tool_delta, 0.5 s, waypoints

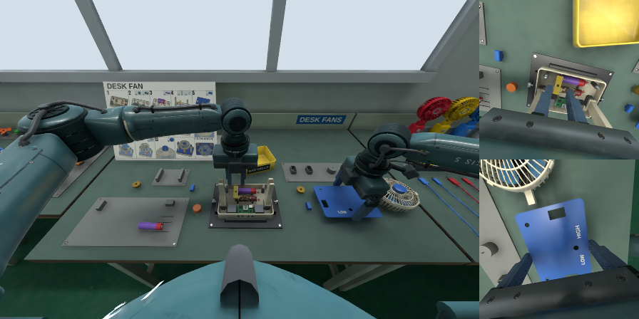R 319 405 278, 1 100 -1, 0 -1 -100, 107. L -10 366 313, 0 100 0, 100 0 0, 27. Base. Head 0 42. Camera 447, 0 67 74, 100 0 0

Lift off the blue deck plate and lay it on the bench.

R500500511500500500489 L500500504500500500500 B500500500 E500500
